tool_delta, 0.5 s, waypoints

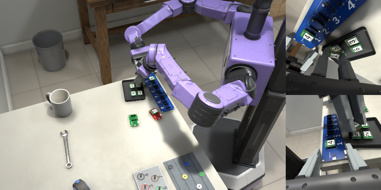R 37 1015 1053, 34 40 -85, -93 0 -37, 59. L 1 984 979, -33 91 25, -59 1 -81, 27. Camera 1033, 1 74 67, 100 -1 0

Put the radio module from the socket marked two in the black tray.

R500500500500500500490 L469535516477497457473
